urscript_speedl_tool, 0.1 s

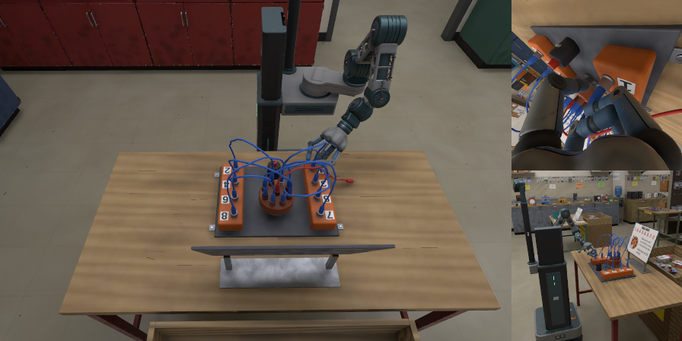R 237 880 743, -63 61 -49, 62 1 -78, 33, tips 0 -31 156, -14 0 131, 0 21 157, 23 0 97. Base. Camera 990, 0 78 62, 100 0 0

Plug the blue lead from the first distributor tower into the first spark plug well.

speedl(in_tool([0.000, 0.000, 0.000, 0.00, 0.00, 0.00]), a=5)
rq_move(213)
set_thumb([0.000, 0.000, 0.000])
set_index([0.000, 0.000, 0.000])
set_middle([0.000, 0.000, 0.000])
set_ring([0.000, 0.000, 0.000])
set_base([0.000, 0.000, 0.00])
